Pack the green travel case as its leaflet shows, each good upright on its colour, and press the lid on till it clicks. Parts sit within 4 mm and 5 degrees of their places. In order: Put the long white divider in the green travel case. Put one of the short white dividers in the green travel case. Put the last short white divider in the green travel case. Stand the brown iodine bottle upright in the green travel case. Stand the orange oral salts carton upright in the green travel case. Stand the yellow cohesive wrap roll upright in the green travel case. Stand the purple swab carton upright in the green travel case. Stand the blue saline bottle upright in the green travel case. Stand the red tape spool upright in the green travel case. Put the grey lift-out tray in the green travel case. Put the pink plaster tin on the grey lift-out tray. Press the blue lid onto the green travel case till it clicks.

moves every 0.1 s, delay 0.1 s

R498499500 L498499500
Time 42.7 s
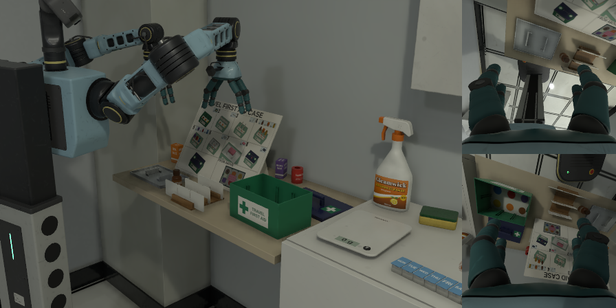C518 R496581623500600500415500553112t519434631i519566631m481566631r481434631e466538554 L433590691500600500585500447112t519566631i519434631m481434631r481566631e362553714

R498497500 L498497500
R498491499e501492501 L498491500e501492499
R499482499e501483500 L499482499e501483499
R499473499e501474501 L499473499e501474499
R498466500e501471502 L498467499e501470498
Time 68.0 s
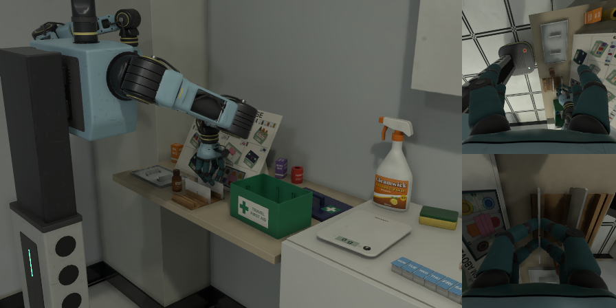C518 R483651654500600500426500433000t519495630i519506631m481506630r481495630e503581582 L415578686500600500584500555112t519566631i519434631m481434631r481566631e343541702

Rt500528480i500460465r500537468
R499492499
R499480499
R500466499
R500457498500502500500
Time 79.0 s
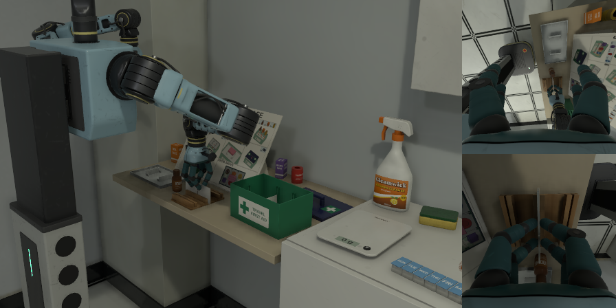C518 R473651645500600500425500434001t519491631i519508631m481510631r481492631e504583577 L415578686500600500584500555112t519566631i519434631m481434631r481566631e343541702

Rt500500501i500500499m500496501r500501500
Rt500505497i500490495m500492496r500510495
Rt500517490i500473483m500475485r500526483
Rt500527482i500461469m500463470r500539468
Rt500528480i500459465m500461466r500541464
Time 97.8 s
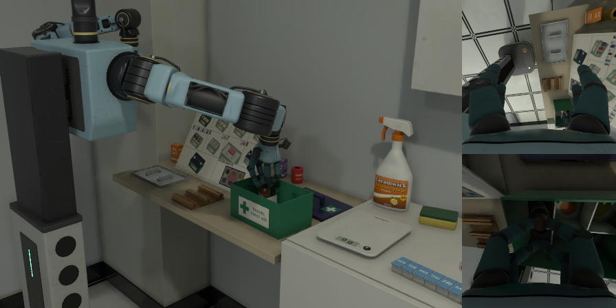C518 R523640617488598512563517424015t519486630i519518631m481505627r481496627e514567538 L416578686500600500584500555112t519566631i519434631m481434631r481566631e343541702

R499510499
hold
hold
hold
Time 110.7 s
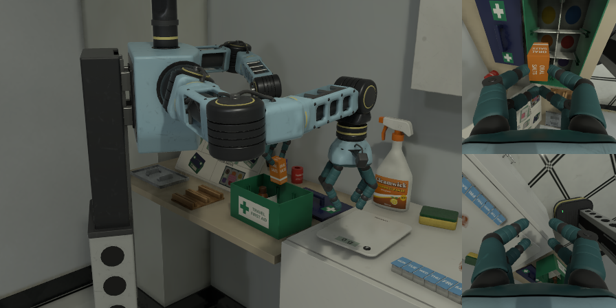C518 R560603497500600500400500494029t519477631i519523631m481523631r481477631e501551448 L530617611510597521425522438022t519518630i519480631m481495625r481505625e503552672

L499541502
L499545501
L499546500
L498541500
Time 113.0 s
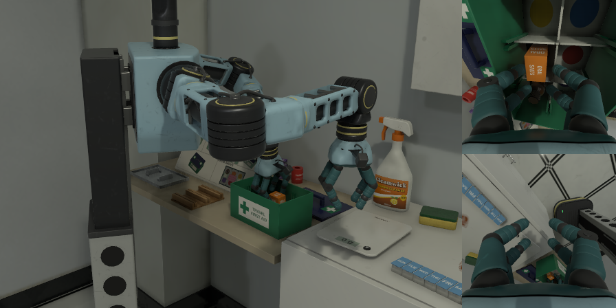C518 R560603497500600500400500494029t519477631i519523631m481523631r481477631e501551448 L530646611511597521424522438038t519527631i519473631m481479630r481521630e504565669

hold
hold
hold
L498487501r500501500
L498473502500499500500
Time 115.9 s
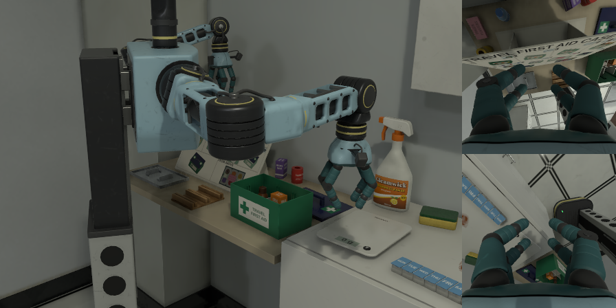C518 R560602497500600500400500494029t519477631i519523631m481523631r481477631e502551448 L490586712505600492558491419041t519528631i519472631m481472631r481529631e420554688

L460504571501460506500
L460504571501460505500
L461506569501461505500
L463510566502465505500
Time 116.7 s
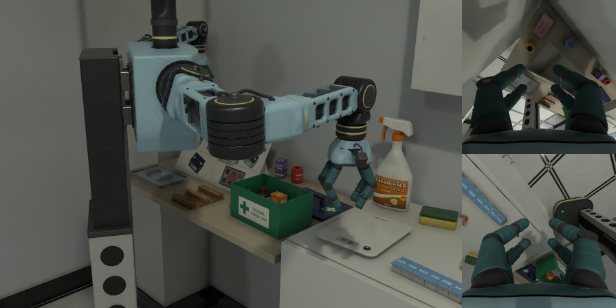C518 R560602497500600499400500494029t519477631i519523631m481523631r481477631e502551448 L467593755501600492599498486041t519528631i519472631m481472631r481529631e431550693

L498572511502511498500
L498574505502511497500
L491570494504503498500
L483563483505493498500
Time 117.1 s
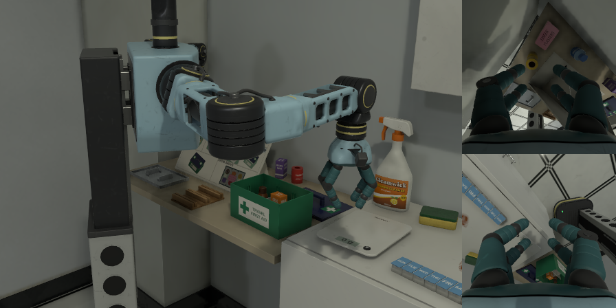C518 R560602497500600499400500494029t519477631i519523631m481523631r481477631e502551448 L466616761502600492597496478041t519528631i519472631m481472631r481529631e437552694

L478550475506486498500e461498489
L478536474505484498500e463497488
L485520482e475498491
L492509490501494499500e488499495
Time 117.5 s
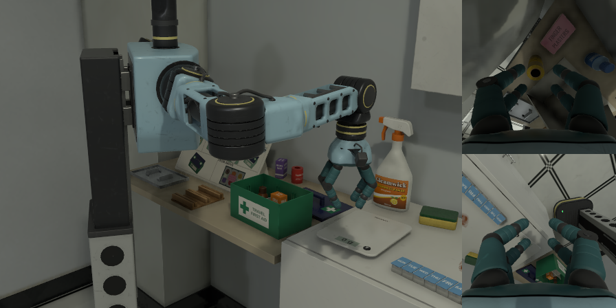C518 R560602497500600499400500494029t519477631i519523631m481523631r481477631e502551448 L461635755504600498599496488041t519528631i519472631m481472631r481529631e427552692

Le497500498
hold
hold
hold
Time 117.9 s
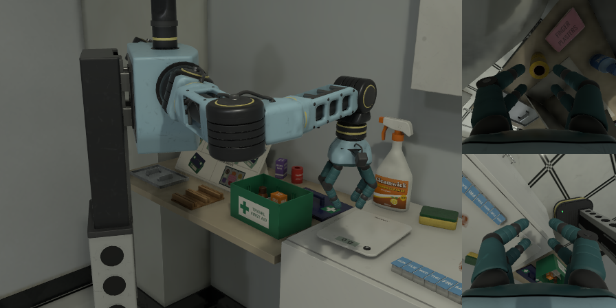C518 R560602497500600499400500494029t519477631i519523631m481523631r481477631e502551448 L459637753505600500600495493041t519528631i519472631m481472631r481529631e424551690

hold
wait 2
L500499499
hold
hold
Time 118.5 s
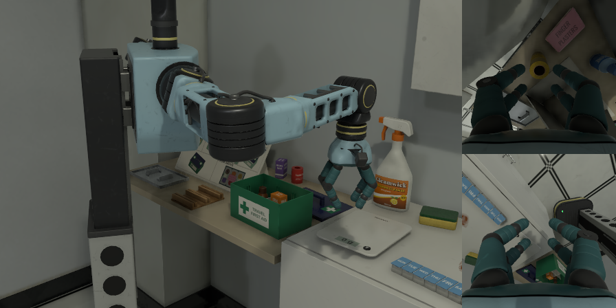C518 R560602497500600499400500494029t519477631i519523631m481523631r481477631e502551448 L459637753505600499600495493041t519528631i519472631m481472631r481529631e424551690

hold
L500507499501500500500
L501516498
L501524498
L500526499
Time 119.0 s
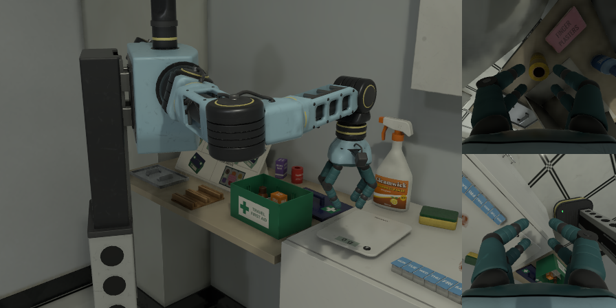C518 R560602497500600499400500494029t519477631i519523631m481523631r481477631e502551448 L459640752505600500600495493041t519528631i519472631m481472631r481529631e425552691

L499519500
hold
hold
hold
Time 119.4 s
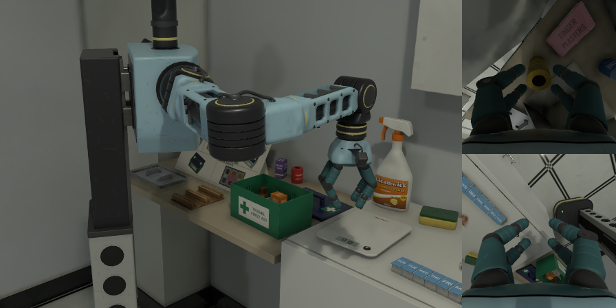C518 R560602497500600499400500494029t519477631i519523631m481523631r481477631e502551448 L460647752505600500600495493041t519528631i519472631m481472631r481529631e429553692

hold
Lt500494500i500506500m500506500r500494500
Lt500488500i500512500m500512500r500488500
Lt500488500i500512500m500512500r500488500
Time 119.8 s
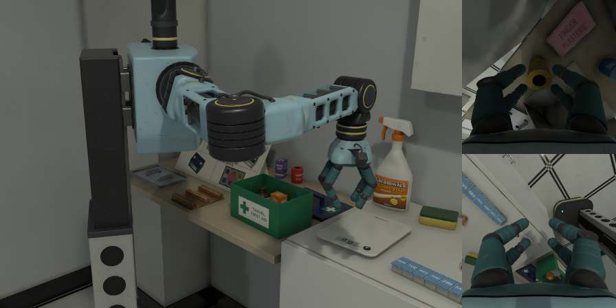C518 R560602497500600499400500494029t519477631i519523631m481523631r481477631e502551448 L459646752505600500600495493036t519526631i519474631m481474631r481526631e429553692

L499499499t500495500i500506500m500506500r500494500
Lt500496499i500507498m500507498r500493498
Lt500491496i500514494m500515494r500486494
Lt500486494i500522490m500522490r500478490
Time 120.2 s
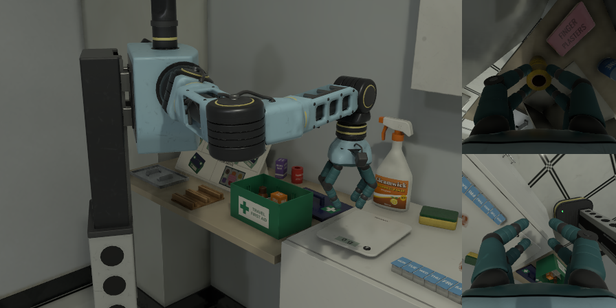C518 R560602497500600499400500494029t519477631i519523631m481523631r481477631e502551448 L459646752505600500600495493020t519518631i519482631m481482631r481518631e429553692

Lt500491496i500514494m500514494r500486494
Li500513495m500513495r500487495
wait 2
L502487504499502500500t500493498
L506475509498506501500
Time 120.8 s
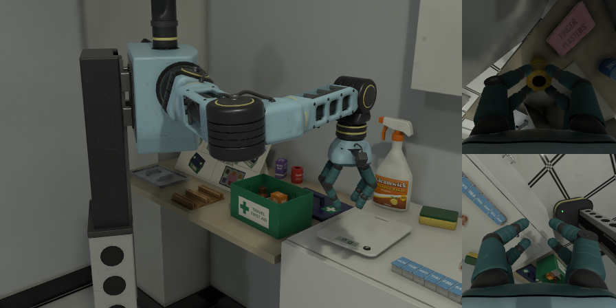C518 R560602497500600499400500494029t519477631i519523631m481523631r481477631e502551448 L459646752505600500600495493017t519516630i519483630m481483630r481517630e429553692

L511459519496511503500
L514448523494514504500t499492497i500514495m500514495r500486495
L510437517496513503500t499490496i500516493m500516493r500483493
L503430507499508501500t499489495i500518492m500518492r500481492
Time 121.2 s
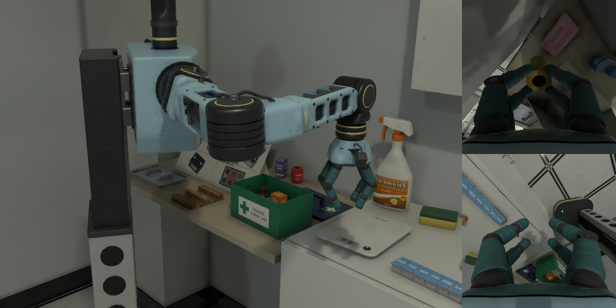C518 R560602497500600499400500494029t519477631i519523631m481523631r481477631e502551448 L462635758502600496599497483017t519516630i519483630m481483630r481517630e434553694

Re500499500 L493424498503504499500t500488496i500519492m500519492r500480492e470493492
L488421494505502498500e466495490
L486420493506501497500
L487422492505501498500
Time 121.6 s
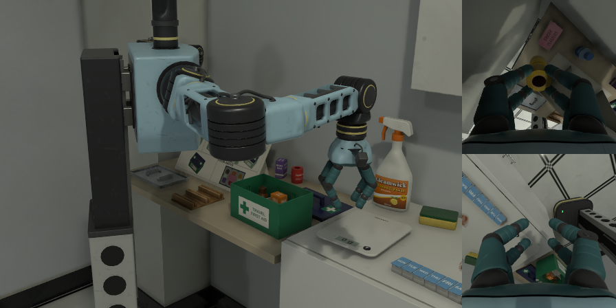C518 R560602497500600499400500494029t519477631i519523631m481523631r481477631e502551448 L462611759502600497597497476016t519516630i519484630m481484630r481516630e428551692

L491427490505500498500
L495433485504499498500
L503448474503497499500
L511463462502494499500
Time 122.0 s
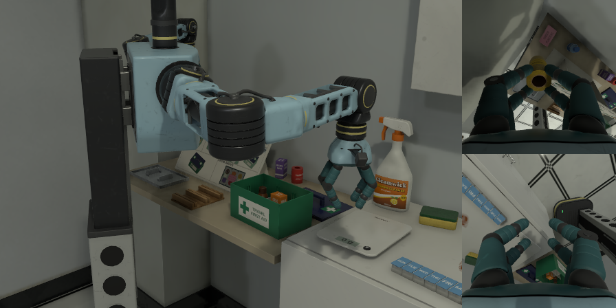C518 R560602497500600499400500494029t519477631i519523631m481523631r481477631e502551448 L459586756505600504597496475016t519515630i519484630m481484630r481516630e421550689

L522482449501491499500e476491486
L530496439500489499500e473486483
L535505432498488499500
L537508429497488499500
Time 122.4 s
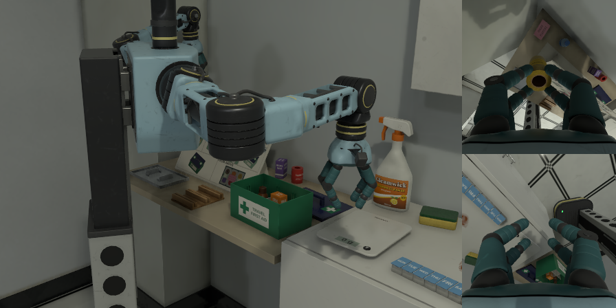C518 R560602497500600499400500494029t519477631i519523631m481523631r481477631e502551448 L466577742506600508599496483016t519515630i519484630m481484630r481516630e414547685

L538509429497488498500
L538510429498487498500e499502499
L538510429498487498500e504504503
L537510429498487498500
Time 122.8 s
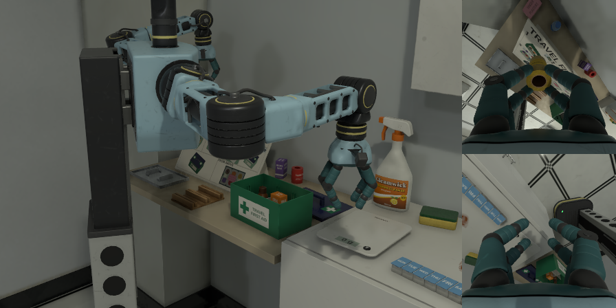C518 R560602497500600499400500494029t519477631i519523631m481523631r481477631e502550448 L479580719506600508600494498016t519515630i519484630m481484630r481516630e410545682

L537511429497488498500
L537512430497488499500
L537515430497489499500
L537517431498489498500
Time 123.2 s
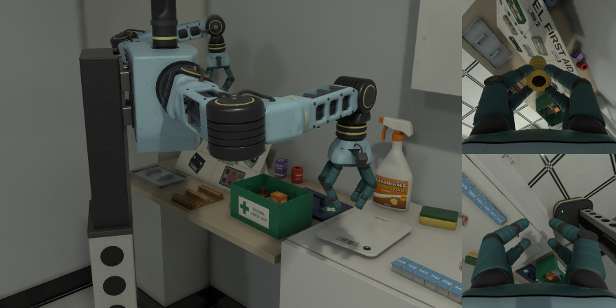C518 R560602497500600499400500494029t519477631i519523631m481523631r481477631e502551448 L492584696506600508599493512016t519515630i519484630m481484630r481516630e414546685

L536521431498490498500
L536522431497490498500
L536523431497491497500
L536524431497491497500
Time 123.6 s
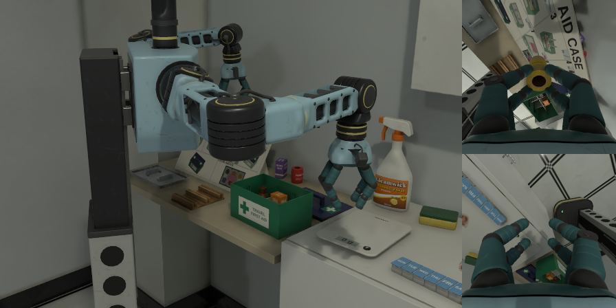C518 R560602497500600499400500494029t519477631i519523631m481523631r481477631e502551448 L505590674507600507597492525016t519515630i519484630m481484630r481516630e429547692

L535524432498491497500e577518508
L535524432498490498500e582516500
L535524432498490498500i501519492m501520491r501480491e584517490
L535524432498490498500e582518482
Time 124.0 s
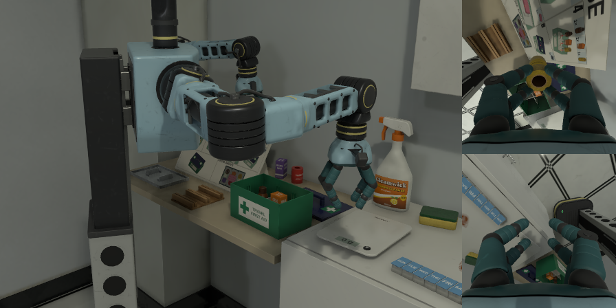C518 R560602497500600499400500494029t519477631i519523631m481523631r481477631e502551448 L517598652508599507593490535016t519515630i519484630m481484630r481516630e454552696

L535524431497491497500e578520473
L535524431497491497500e574519465
L535524432498491497500
L534524432498490498500
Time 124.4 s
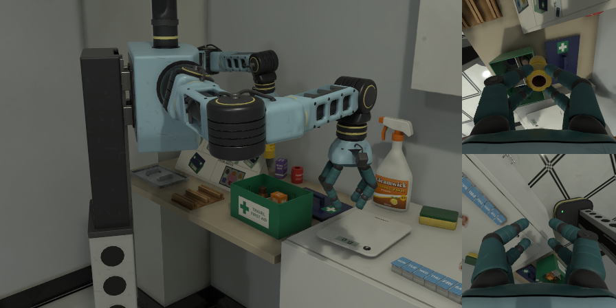C518 R560603497500600499400500494029t519477631i519523631m481523631r481477631e501551448 L530606629509599506588489545016t519515630i519484630m481484630r481516630e481558688

L529522431500490500500
L524520431501489500500
L515515439504491496500
L508510452505493491500
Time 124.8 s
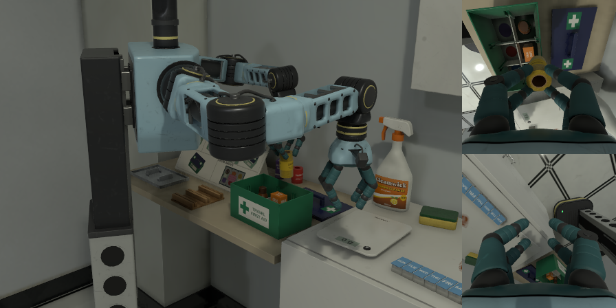C518 R560603497500600499400500494029t519477631i519523631m481523631r481477631e501551448 L541614607508599507582489556016t519515630i519484630m481484630r481516630e502564671

L503505471504497490500
L500502487t499489496i501519492m501519492r501480491
Li501519492m501519492r501480491
L499500500499500499500t499494498i501513496m501513495r501487495
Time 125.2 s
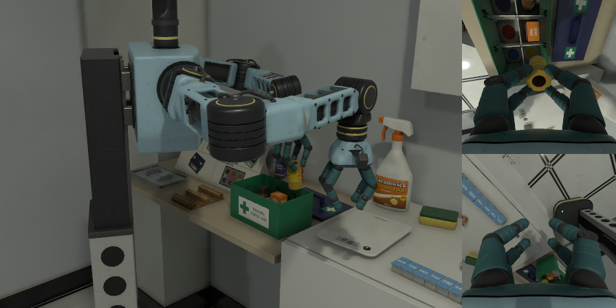C518 R560603496500600500400500494029t519477631i519523631m481523631r481477631e501551448 L544616594516598513578480559016t519515630i519484630m481484630r481516630e510565660

Li501513496m501513495r501487495
Li501513496m501513495r501487495
Li501513495m501513495r501487495
L498500501i501513495m501513495r501487495
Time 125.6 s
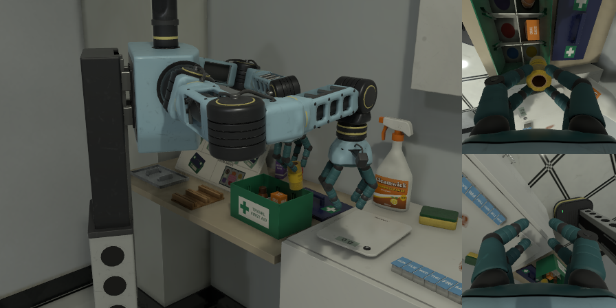C518 R560603497500600500400500494029t519477631i519523631m481523631r481477631e501551448 L545616594516598513578479560017t519516630i519483630m481483630r481516630e510565659

L498501502i501513495m501513495r501487495
Li501513495m501513495r501487495
Li501513495m501513495r501487495
Li501513495m501513495r501487495
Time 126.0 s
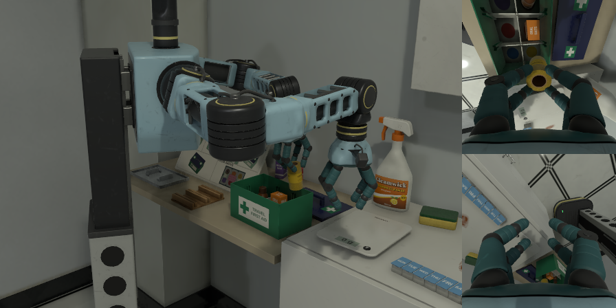C518 R560603497500600500400500494029t519477631i519523631m481523631r481477631e501551448 L544617595516598513578479560017t519516630i519483630m481483630r481517630e509566660

Li501513495m501513495r501487495
Li501513495m501513495r501487495
Li501513495m501513495r501487495
L498505501i501513495m501513495r501487495
L498516502500500501500i501513495m501513495r501487495
L498529502i501513495m501513495r501487495
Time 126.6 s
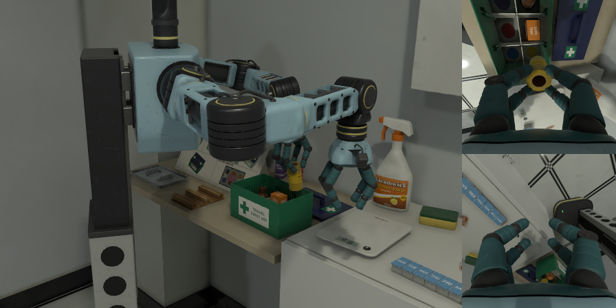C518 R560603497500600500400500494029t519477631i519523631m481523631r481477631e501551448 L544618595516598513578479560017t519516630i519483630m481483630r481517630e509566660

L498538502i501513495m501513495r501487495
L498543501t499492497i501514494m501514494r501486494
L498546501t499490496i501516493m501516493r501483493
L498544501t499489496i501518492m501519492r501481492
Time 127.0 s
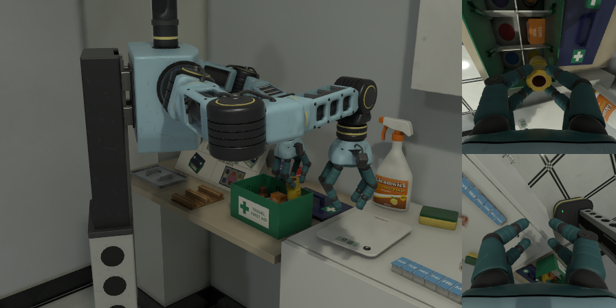C518 R560603497500600500400500494029t519477631i519523631m481523631r481477631e501551448 L544630595515598513578480560017t518516630i519484630m481483630r481517630e508571659

L499538501t500488495i501519491m501520491r501480491
L499530501i501519491m501520491r501480491
L499522501i501519491m501519491r501480491
L498513501t499489496i501519492m501519492r501480491
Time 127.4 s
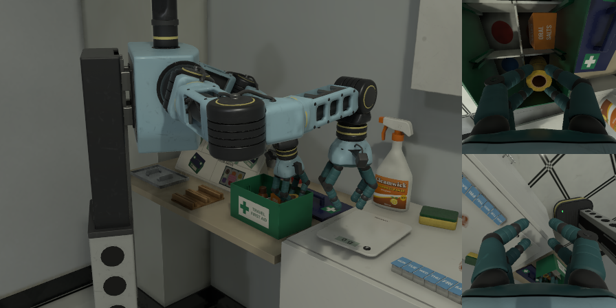C518 R560603497500600500400500494029t519477631i519523631m481523631r481477631e501551448 L544643595515598513578480560016t519516630i519484630m481484630r481516630e507576658

L498507500t499491497i501516494m501516494r501484493
Lt499494498i501512495m501513495r501487495
Lt499493498i501513495m501514495r501486495
L499501501t499491497i501515494m501516494r501483493
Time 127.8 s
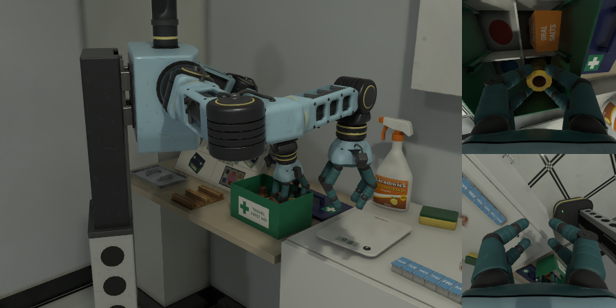C518 R560603497500600500400500494029t519477631i519523631m481523631r481477631e501551448 L544645595515598513578480560016t519516630i519484630m481484630r481517630e506578657

Lt500489496i501517493m501518493r501481492
Lt500488495i501518492m501519492r501480491
Li501518492m501519492r501480491
L498500501t499491497i501514495m501514495r501485494
Lt500497499i500505498m500505498r500495498
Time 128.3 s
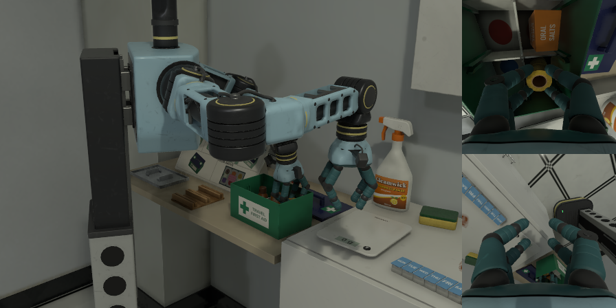C518 R560603497500600500400500494029t519477631i519523631m481523631r481477631e501551448 L544645595515598513578480560016t519516630i519484630m481484630r481517630e506578657

L499500501t500502500i500499500m500499500r500501500
Lt500503500i500497500m500497500r500503500
Lt500504500i500496500m500496500r500504500
hold
